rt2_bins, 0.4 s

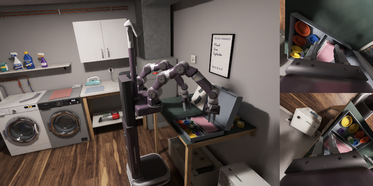R 365 -517 1063, 6 7 -100, -71 70 1, 20. L 402 -155 977, 6 -19 -98, 95 30 0, 52. Base. Camera -395 -1356 1724, 25 90 -37, 95 -30 -8

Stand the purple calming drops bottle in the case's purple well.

0 128 128 128 128 128 128 200 156 199 136 125 126 174 115 128 128 128
